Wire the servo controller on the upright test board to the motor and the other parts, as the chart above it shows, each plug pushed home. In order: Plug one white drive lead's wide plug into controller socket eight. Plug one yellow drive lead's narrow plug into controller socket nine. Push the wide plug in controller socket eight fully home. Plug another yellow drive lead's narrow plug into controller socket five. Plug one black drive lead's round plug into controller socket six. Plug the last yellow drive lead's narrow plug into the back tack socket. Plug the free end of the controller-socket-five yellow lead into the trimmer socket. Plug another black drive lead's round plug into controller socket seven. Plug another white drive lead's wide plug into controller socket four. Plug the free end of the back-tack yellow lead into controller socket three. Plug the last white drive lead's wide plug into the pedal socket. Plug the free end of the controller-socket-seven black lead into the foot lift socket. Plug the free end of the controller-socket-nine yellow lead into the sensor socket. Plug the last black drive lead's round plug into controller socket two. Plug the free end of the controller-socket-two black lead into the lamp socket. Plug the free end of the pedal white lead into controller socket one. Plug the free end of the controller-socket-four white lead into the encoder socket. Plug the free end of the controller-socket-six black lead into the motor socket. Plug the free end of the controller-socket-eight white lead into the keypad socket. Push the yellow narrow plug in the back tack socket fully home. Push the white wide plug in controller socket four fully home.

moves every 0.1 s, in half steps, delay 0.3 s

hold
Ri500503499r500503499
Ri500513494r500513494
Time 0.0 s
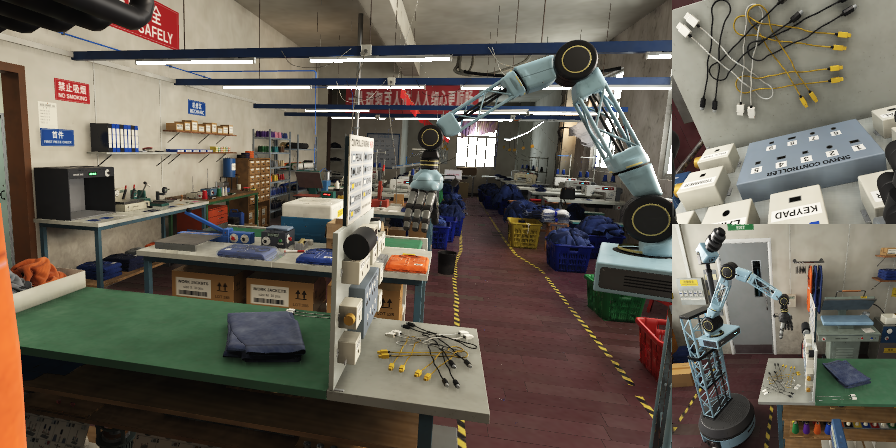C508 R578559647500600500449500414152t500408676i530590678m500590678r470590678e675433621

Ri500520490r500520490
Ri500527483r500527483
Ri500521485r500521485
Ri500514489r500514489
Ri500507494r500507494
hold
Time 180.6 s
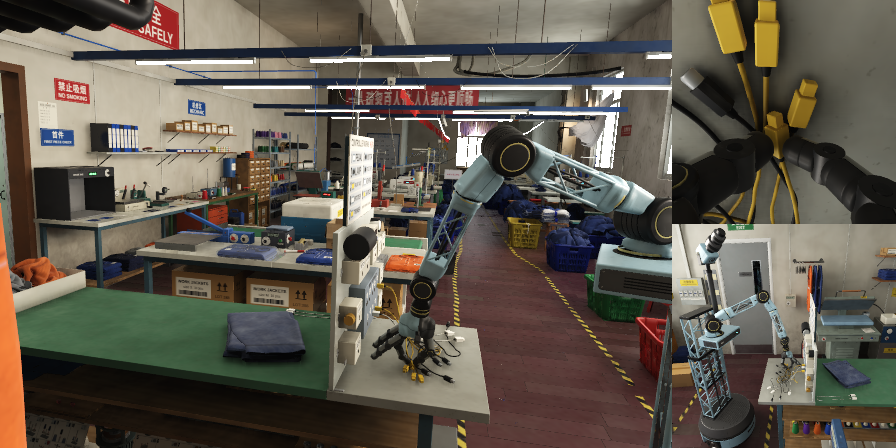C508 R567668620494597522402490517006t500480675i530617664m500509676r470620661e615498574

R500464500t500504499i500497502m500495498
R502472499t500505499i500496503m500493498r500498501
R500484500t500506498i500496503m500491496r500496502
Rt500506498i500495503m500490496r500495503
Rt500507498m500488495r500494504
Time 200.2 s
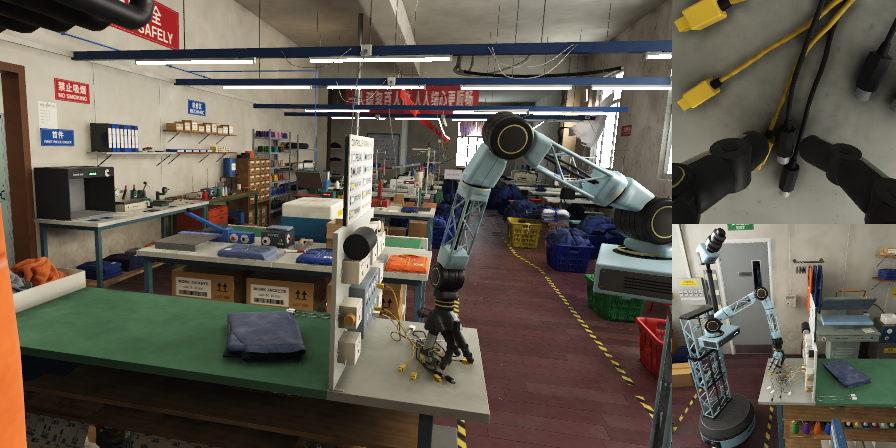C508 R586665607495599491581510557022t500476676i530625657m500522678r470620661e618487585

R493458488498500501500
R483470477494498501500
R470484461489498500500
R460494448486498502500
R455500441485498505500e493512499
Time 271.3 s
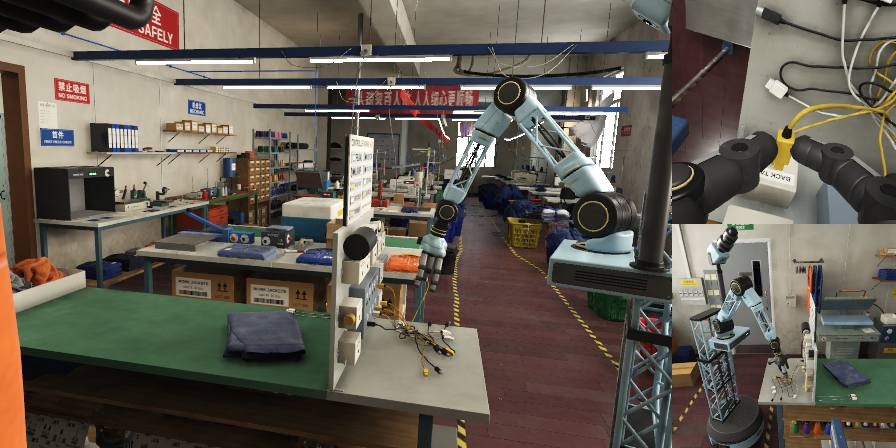C508 R589621707474596511497510401009t500483675i530593677m500515677r470594677e653451678

R505500496
R504500498
hold
hold
hold
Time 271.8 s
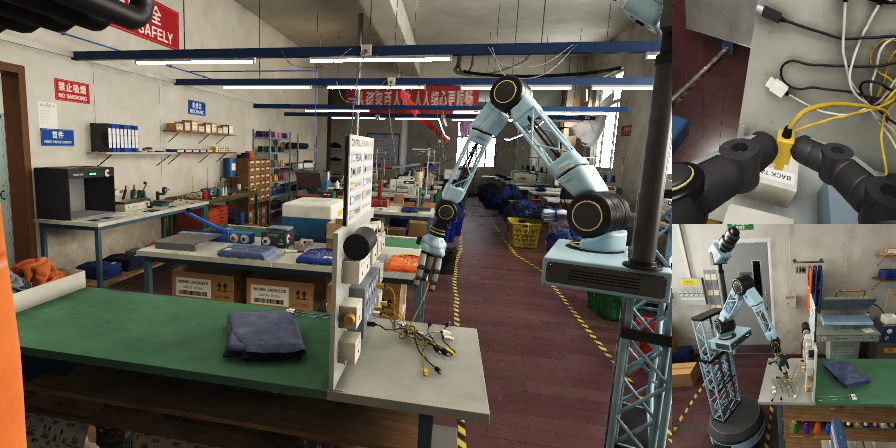C508 R588621707475596511497510401009t500483675i530593677m500515677r470594677e652450678

hold
R503500497496500500500
R503500497492498501500
R504500500488498503500t500510496i500501499m500485493r500501499
R502500504485500505500t500512495m500481492
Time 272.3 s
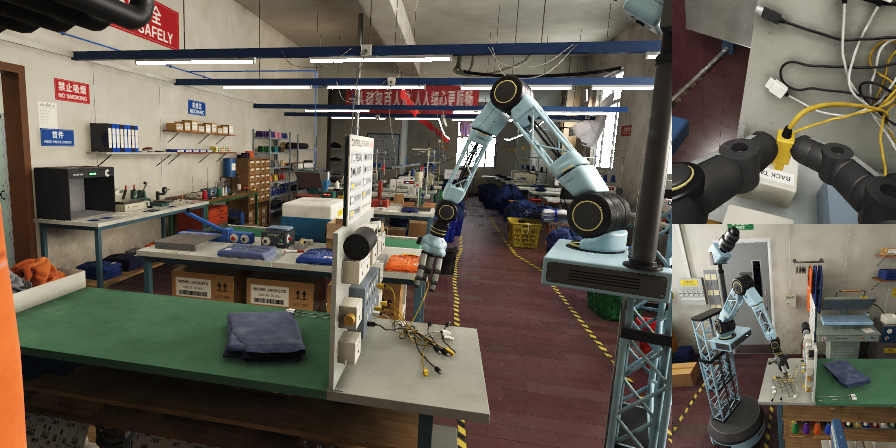C508 R589621707474596511497510401009t500483675i530593677m500515677r470594677e652450678

R502500504483500505500t500514494m500478490e573530571
R502500505480500504500t500518492m500474487
R501500506478500505500t500520491m500471485e579544575
R501500506475500507500m500470484e580552574
R501502506473498508500e579558570
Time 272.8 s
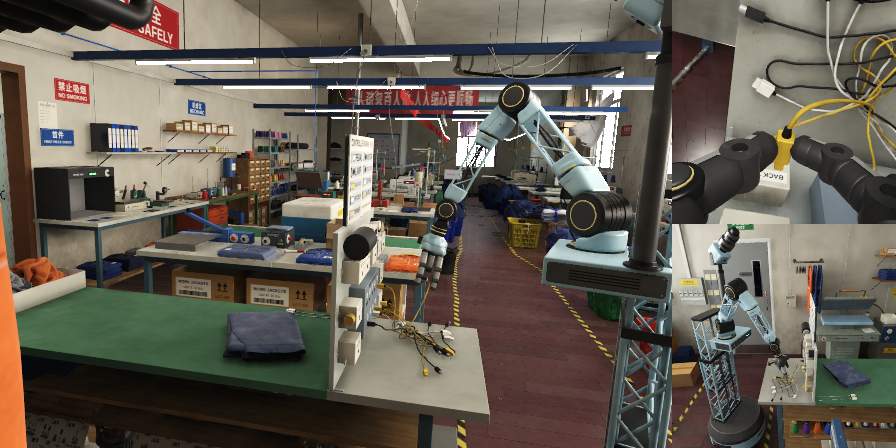C508 R589621707472596500497499400008t500483675i530594676m500515677r470594676e665455692

R503504507467498510500e584572577
R502504510459500511500e588590581
R503504512453500512500e579600577
R502506510449500514500e562604567
R501506508449500514500e558610562
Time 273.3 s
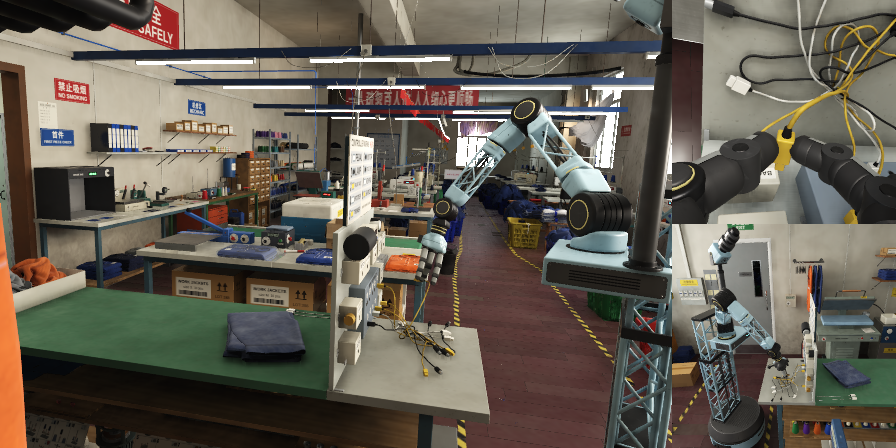C508 R589621707468592478498477403008t500484675i530594676m500515677r470595676e684468710

R501508508451500513500e556622558
R502510510451500513500e551626552
R501510506452500515500e539628544
R500510504449500514500
R502512504449500514500
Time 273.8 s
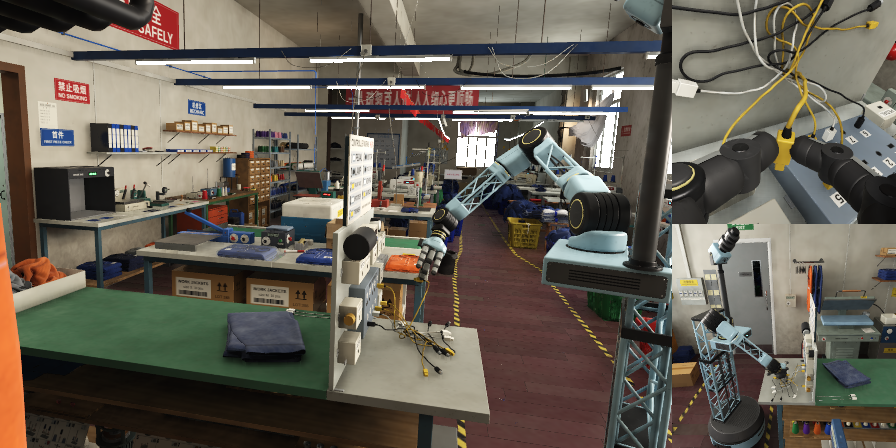C508 R590622709459571443502438422008t500484675i530594676m500515677r470595676e701495727

R502514504449500514500
R501514502451500513500
R500512500456500510500
R500510500465500509500
R500508500473500508500t500517492i500499501m500473487r500499501
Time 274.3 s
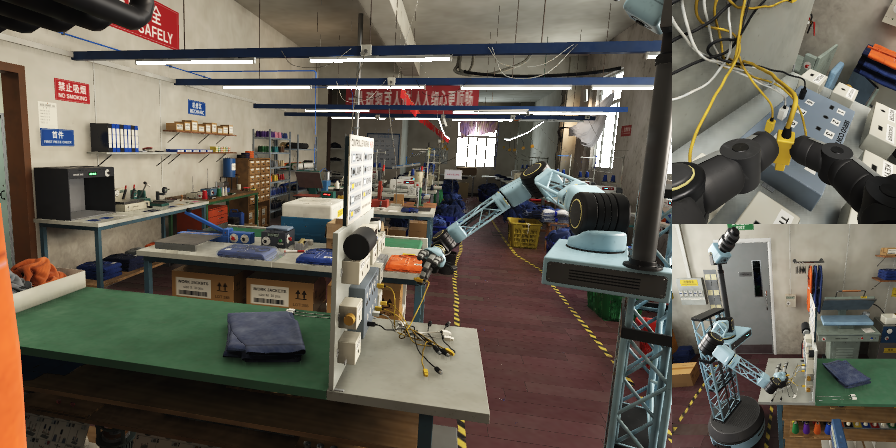C508 R590624710453530417511409460008t500484675i530594676m500515677r470595676e708535736

R499506498482500504500t500519491i500500501m500471485
R491502500490500502500t500514494i500499501m500479490r500498501
R480500504t500508497i500497501m500487495r500497501
R464500507i500498500r500499500
R450500511i500500499r500501500
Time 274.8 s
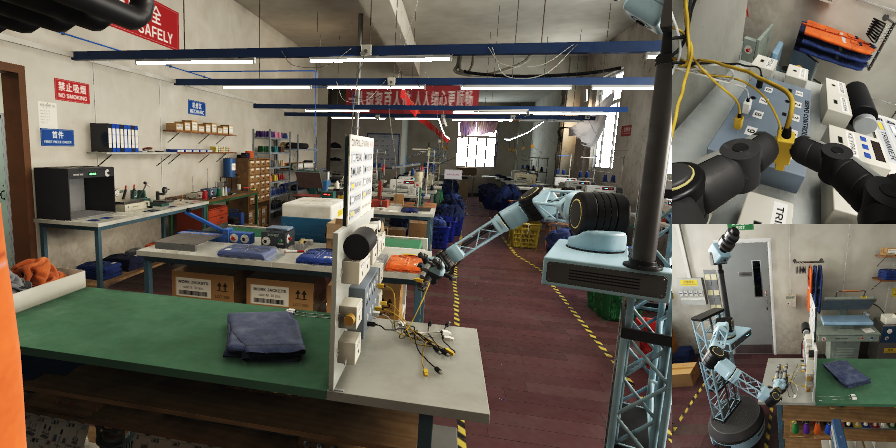C508 R590626710451506413517403484008t500484675i530594676m500515677r470594676e708550736

R442500512i500502499r500502499
R438500514
R442500512
R448498512t500511496i500501500m500483493
R456498508t500509496i500500501m500486494
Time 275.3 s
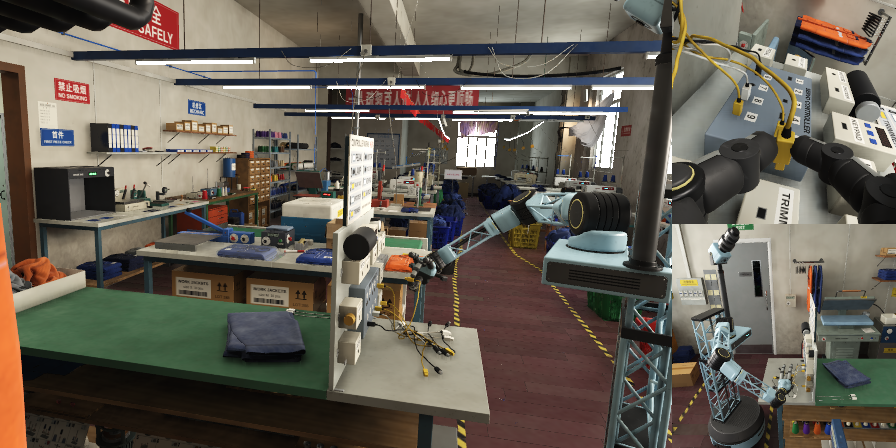C508 R578626713452505413517403485009t500483676i530593676m500515677r470594677e696555736

R462500508
R470502507i500499500
R478500505
R486498504
hold
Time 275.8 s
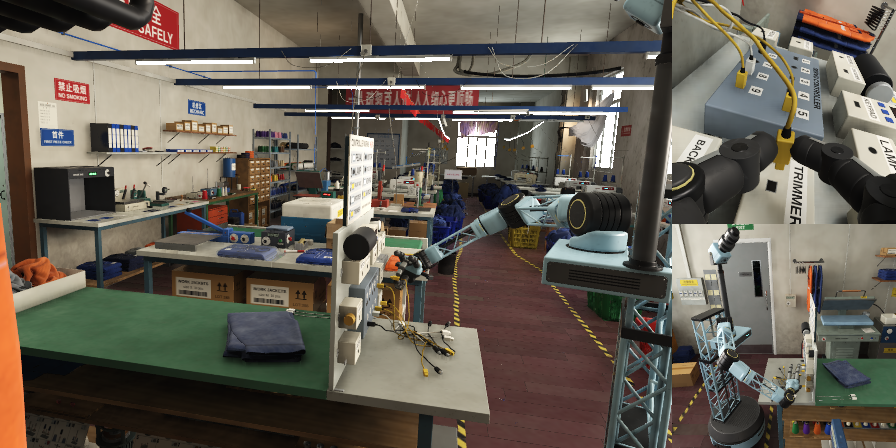C508 R566626716452505413517403485009t500483675i530594677m500515677r470594676e685558735

hold
hold
R500500500
hold
hold
hold
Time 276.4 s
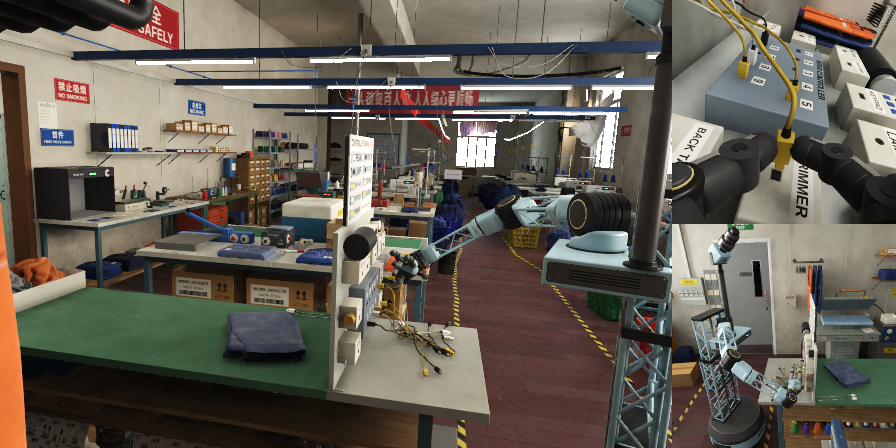C508 R563626717451505413517403485009t500483675i530594676m500515677r470594676e684558735

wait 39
R496498500499500498500
R492498501498500496500
R489498500498498496500
R489498500498498496500
R489498500498500496500
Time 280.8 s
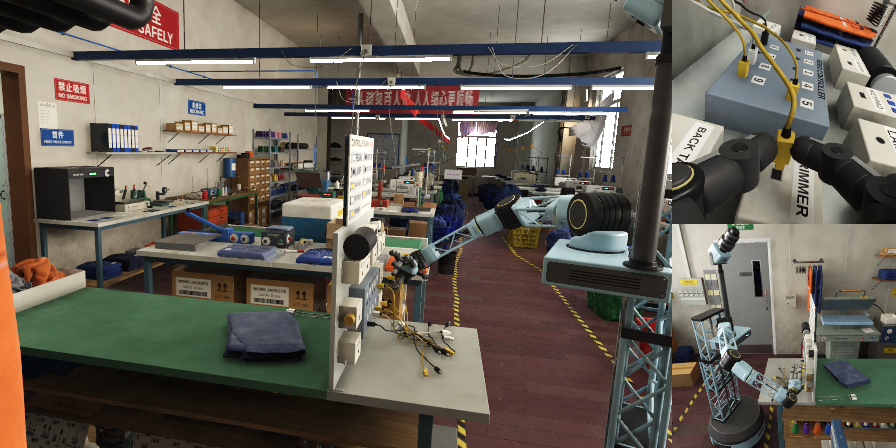C508 R562625717451505413516402486009t500483675i530594676m500515677r470594676e683558734

R490498502498500496500
R490498502
R490500502
R492500501
R494498501
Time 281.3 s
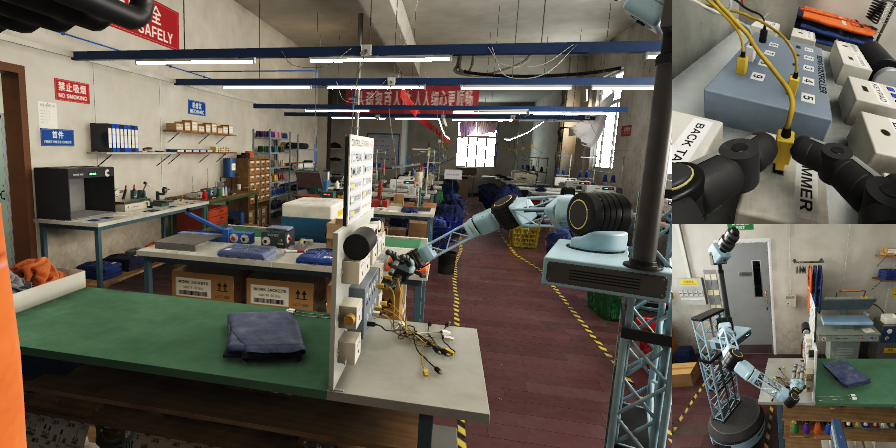C508 R560625717453505412513402487009t500483675i530594676m500515677r470594676e679558734

R494498501t500509497i500501500
R492500501t500511496m500482492r500501500
R489500500t500514494m500479490
R489498500t500516493m500476488
R489498500t500518492m500473487
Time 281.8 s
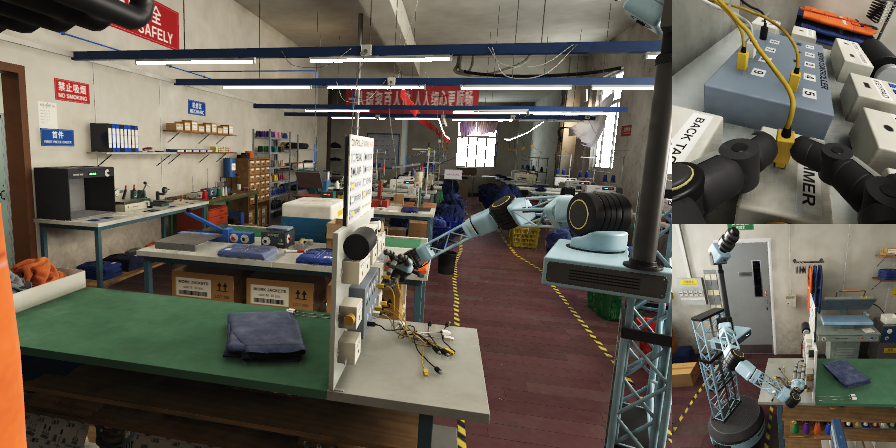C508 R558625717453505412513402487009t500483675i530595676m500515677r470594676e677559733

R499500498t500520491m500470485
Rm500470484
hold
hold
hold
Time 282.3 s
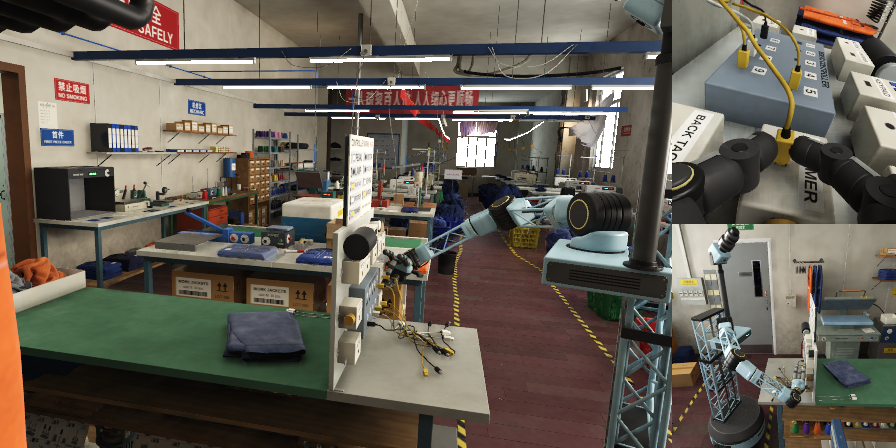C508 R558625718453505412513402487008t500483675i530595676m500514676r470595676e677559733

hold
R500500500
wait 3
Rt500516493m500477489
Rt500505498m500492497
Rt500499500m500500501
Rm500501500
Rt500499500
Rm500500499
Rt500497500m500502500
Rt500496500m500504500
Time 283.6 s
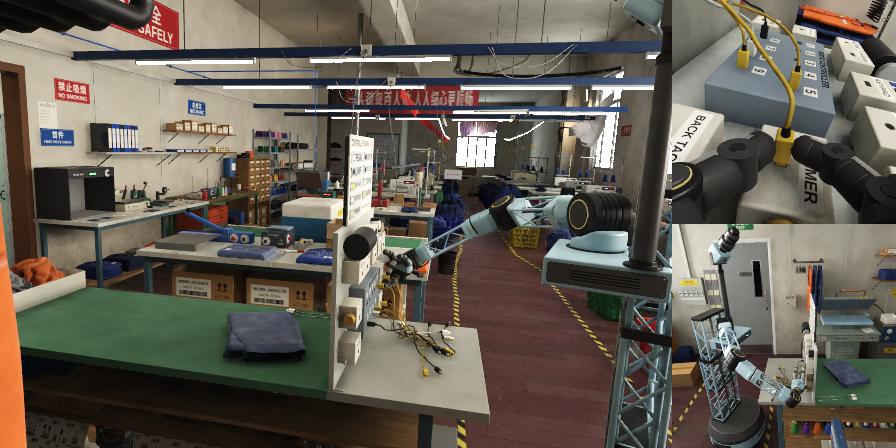C508 R558625718452505412513402487012t500481676i530595676m500516677r470595676e677559733

hold
Rt500497500i500507497m500502500r500507497
R502500499
R512500497495502498500m500499500
R519500494487506495500i500506496m500500501r500506496
R520502485484508494500i500505497m500500501r500505497
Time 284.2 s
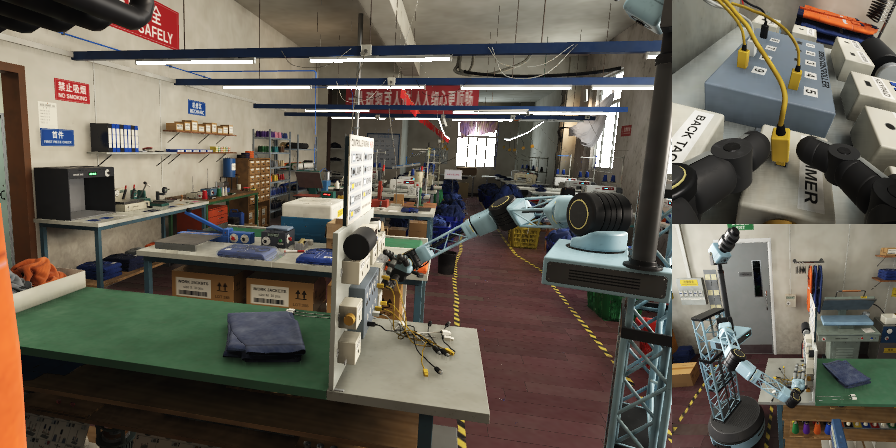C508 R558625718452505412513402487019t500477676i530596676m500520677r470597676e677559733

R513506479485506496500i500506496m500501500r500506496
R504504485490504498500i500508495m500501500r500508495
Ri500513491m500502500r500513491
Rt500499500i500513491r500513491
Rt500502500i500512490m500500501r500512490
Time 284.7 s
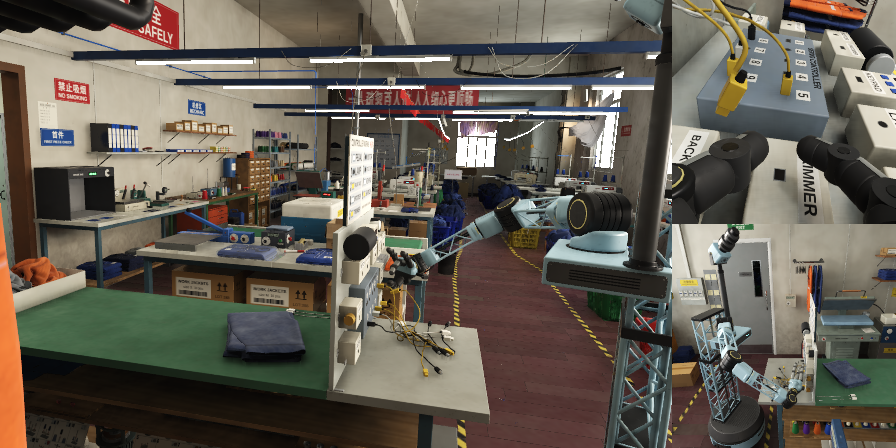C508 R561626715449498414509400496021t500476676i530606671m500520677r470606671e683561734

Rt500505500m500496501r500507494
hold
Rt500505500m500495500
Rt500505500m500494500
Rt500505500m500494500
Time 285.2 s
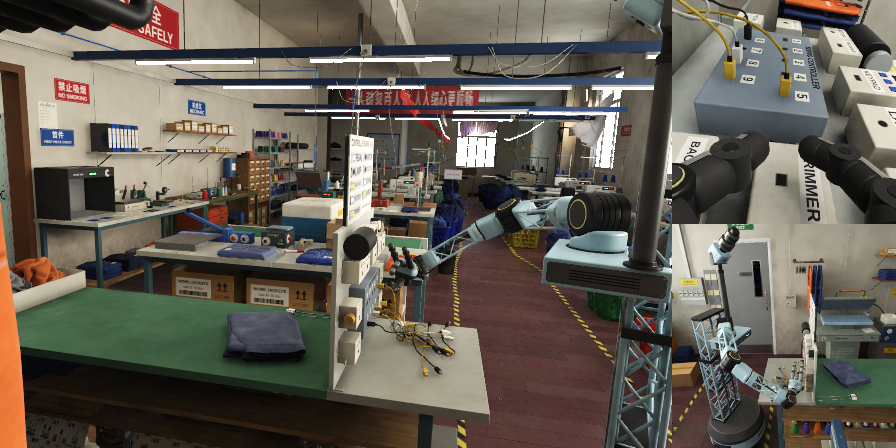C508 R561626714448497415509400498018t500479676i530623658m500520678r470624658e684562734

R502500499t500505500m500494500
Rt500505500m500494499
R500500500t500505500m500494499
Rt500505500m500496500
Rt500502499m500496498
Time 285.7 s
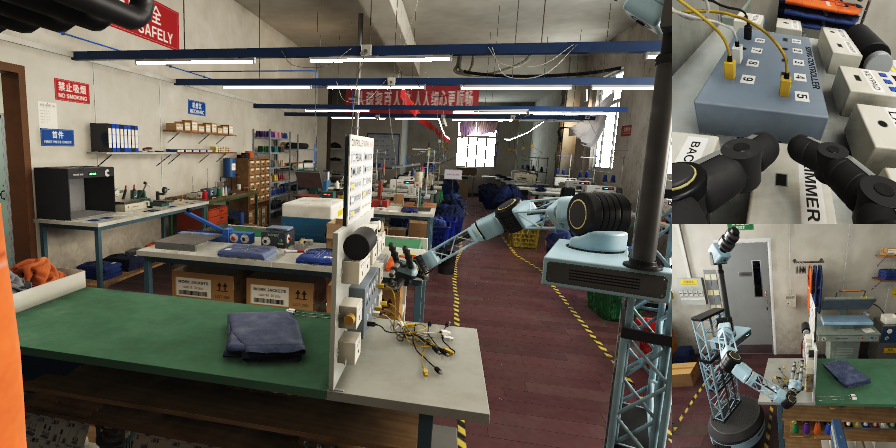C508 R561626714448497415509400498003t500485676i530624657m500511678r470625657e684562734

R498498501t500504498i500497503m500492497r500493506
R496496500i500496504m500494498
R492494501i500495504r500492506
R490494502t500503499i500494505r500493505
R490496502i500494505r500493505
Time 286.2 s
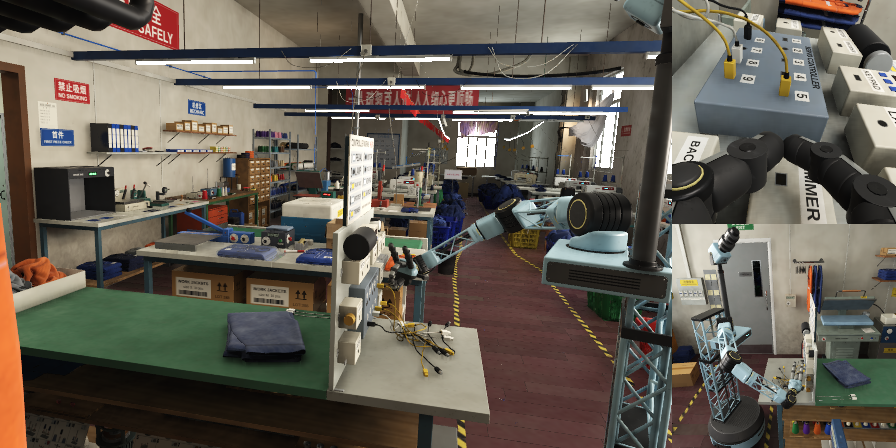C508 R561625714448497415509400498000t500488676i530622659m500508678r470620661e684562734

R489498500i500495504
R492500501i500494505
R495500502i500495504
R498498501t500503499m500496498
Ri500499501
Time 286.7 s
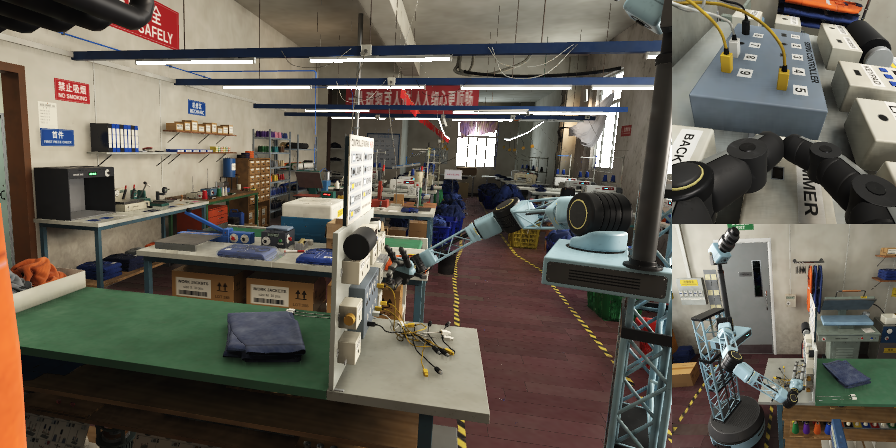C508 R558625715448497415509400498000t500488676i530615665m500508678r470611667e682562734

hold
R500500500i500501499
Rt500502498i500502499
R508500499t500498499i500505496m500501499r500503498
R515500495t500492500i500509493m500509500r500509493
R530500493t500488500i500510492m500514500r500513490
R542500490500498500500i500508493m500513501
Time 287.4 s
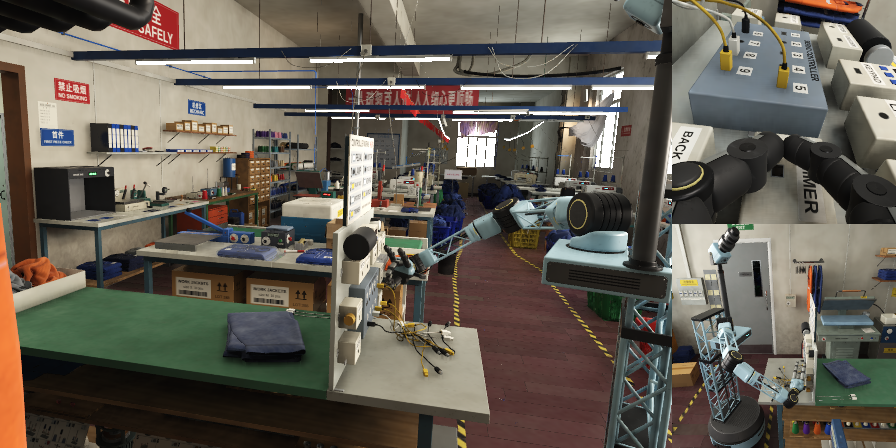C508 R558624715448497415509400498000t500488676i530613667m500508678r470611668e682562734

R553500487500496500500r500506495
R561500484500494500500i500502498m500503500
R565500485500494500500i500505496
R563500485500494500500m500499500
R552500488500494500500i500502498
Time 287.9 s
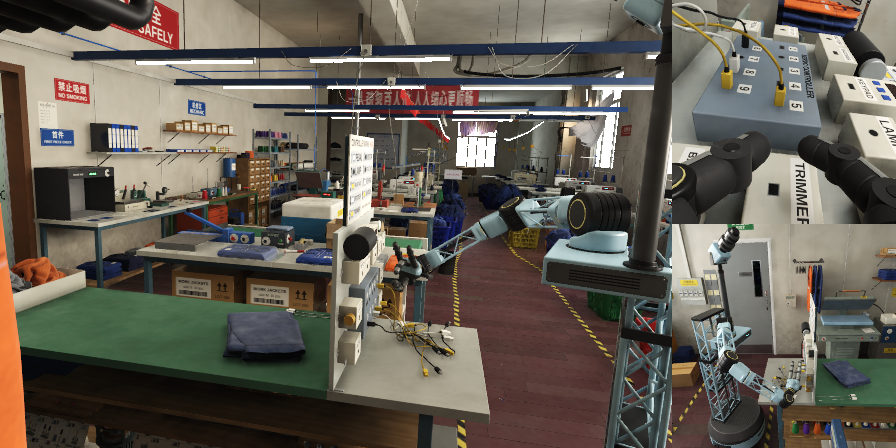C508 R569624712449497414509400498023t500476675i530621660m500522678r470624657e692559735

R535500491502494499500t500501500
R517500495507496497500
R505498498514498496500
R502494499527500492500
R499494498541500489500
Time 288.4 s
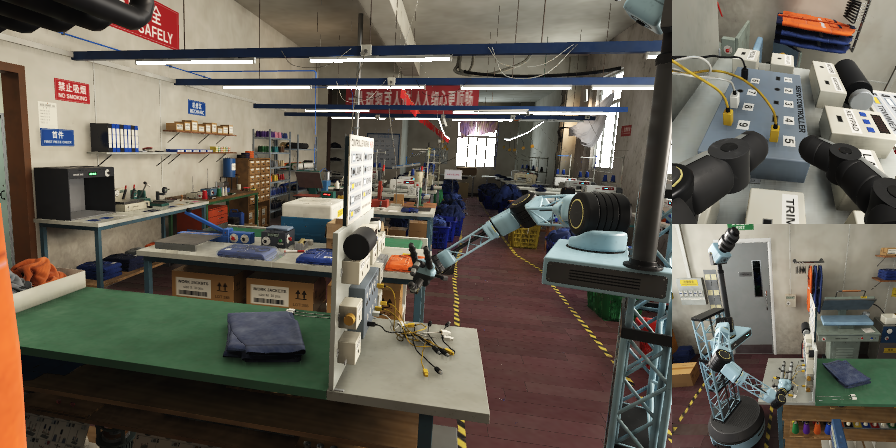C508 R582625709453498412509400497022t500476675i530625657m500522678r470625657e700555736

R500492496553500487500e519392498
R499492494563498485500e530396493
R500490496571500482500e534390487
R499488494573500481500e520378480
R499490492569500483500e500380476
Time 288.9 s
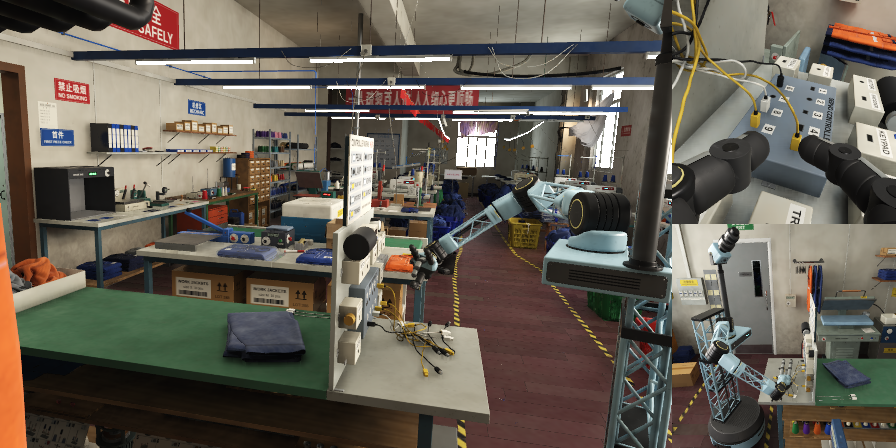C508 R582625709454532417501407464021t500477675i530625657m500521678r470625657e704532736

R497494493565500485500e478380470
R497496493559500485500e458380464
R499496492553500486500e442384458
R499498494547500488500e430386450
R499498494545500489500e416386438
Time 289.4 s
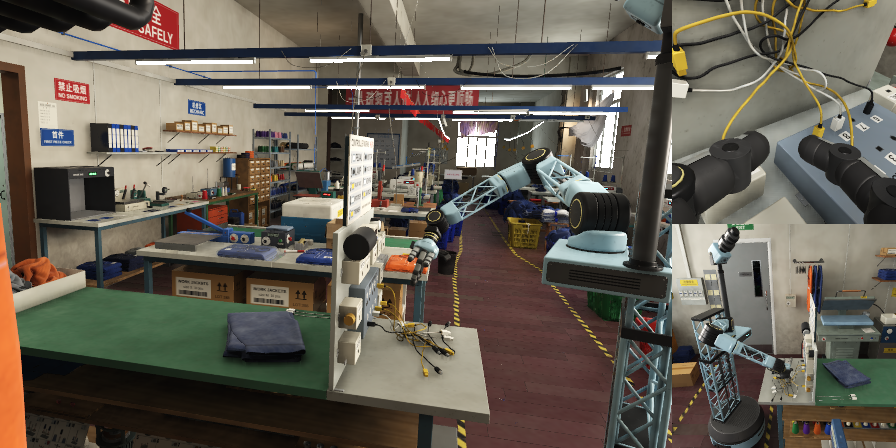C508 R582624708462580453490446416021t500477675i530625657m500521678r470625657e703502730

R499498494543500488500e406390430
R499498494541500489500e398400422
R498500496532500493500
R499498498522500495500
hold
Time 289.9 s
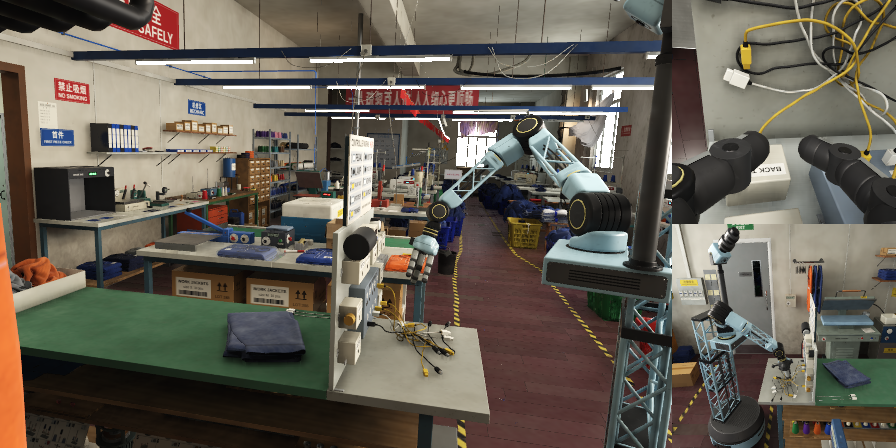C508 R582624707471595487486482403021t500477675i530625657m500521678r470625657e687479718

hold
hold
hold
R508492488500500496500t500498501m500502500
R517480473500502491500t500494501m500505500
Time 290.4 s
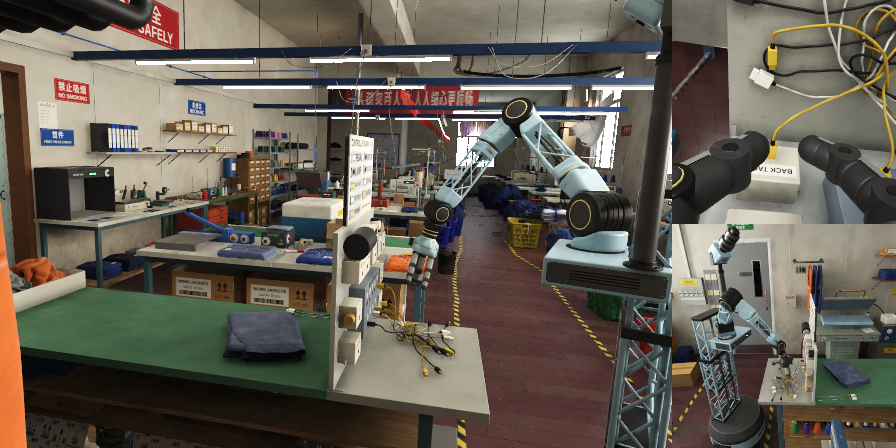C508 R582624707474597503486499401021t500477675i530625657m500521678r470625657e672467706

R530464454498504486500t500491500m500509500e509468476
R542452436497504479500t500489500m500511500e515462469
R550444426497504477500t500488500m500511500
R552442420496504476500t500488500m500511500
R552442418493504475500t500488500m500511500
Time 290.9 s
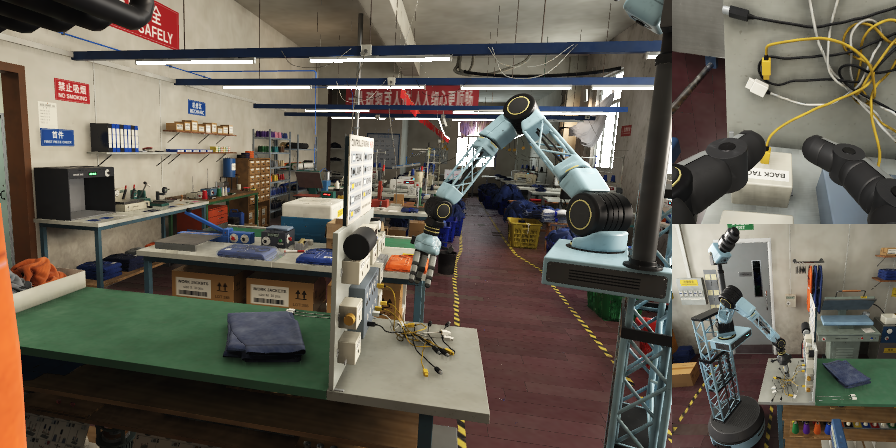C508 R586618700482598503484500401034t500471676i530625657m500528678r470625657e674460700

R550442419493504475500t500488500m500512500
R552442420493504475500t500488500m500512500e512464462
R552442420493504475500t500488500m500512500e513468464
R550444424493504475500t500488500m500511500e509470466
R546448430494504476500t500487500m500511500e507474466
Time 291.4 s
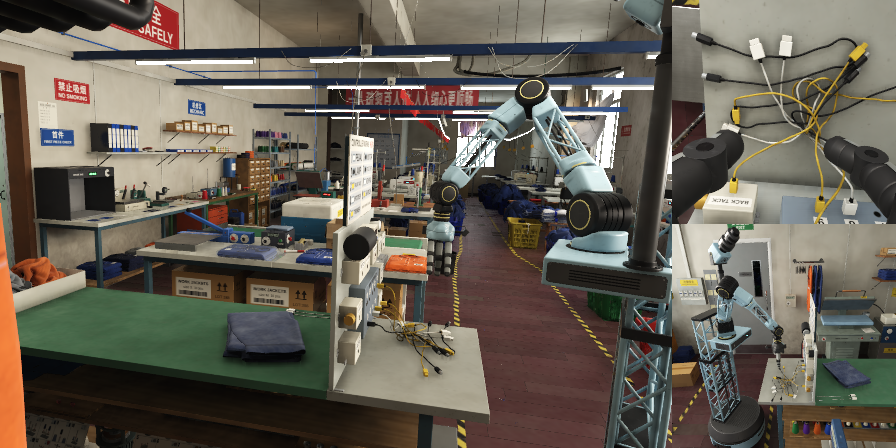C508 R601603679502600500481501402068t500454676i530625657m500545678r470625657e677447687

R535460445494504481500t500487500m500511500
R523474464494502487500t500487500m500512500
R512488484t500489499m500510499
R505498496498500496500
R499500498
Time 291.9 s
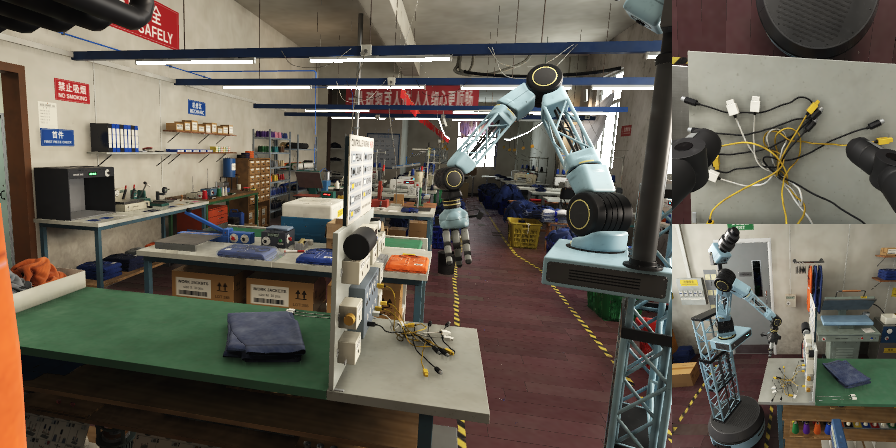C508 R613590662520598496477501403103t500436676i530625657m500562679r470625657e680440678

Rm500501500
R500500500t500499500
hold
R498506505t500506500m500496500
R494514511501498502500t500510500m500492500
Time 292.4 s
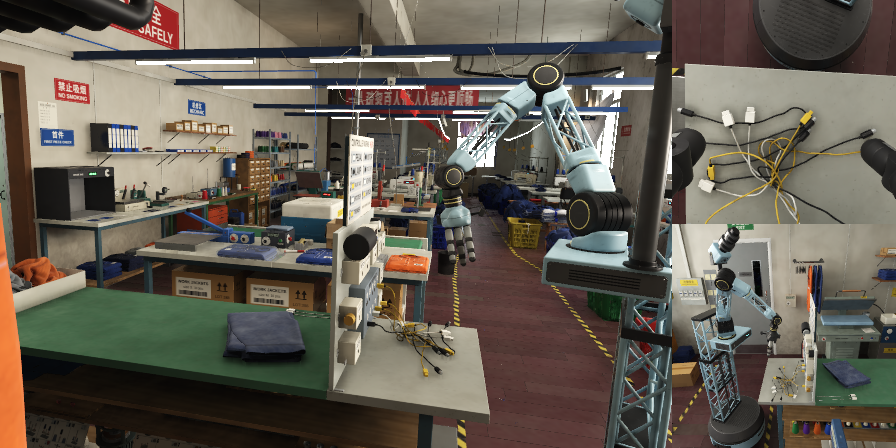C508 R614589660522597496478501403120t500428675i530625657m500570678r470625657e679440679

R486530523502496504500t500512500m500489500
R479550537501492508500m500489500
R473564547503490512500t500506500m500489500
R471570554504490514500t500505500m500489500
R469570555506490513500t500506500m500488500
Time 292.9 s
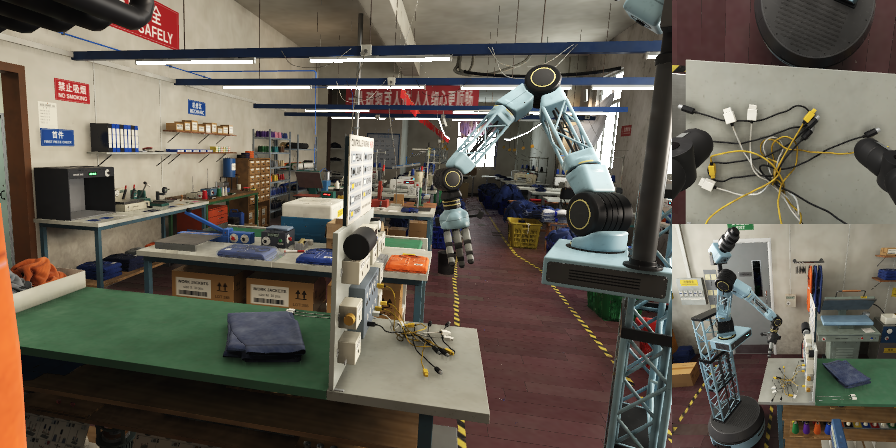C508 R612593664521598497480501402101t500437676i530625657m500561678r470625657e676445684

R469572555506490513500t500508500m500488500e474548544
R468572556504488514500t500508500m500488500
R468574558504488514500t500509500m500489500
R470572557505490515500t500510500m500489500
R468572556505490515500t500511500m500489500
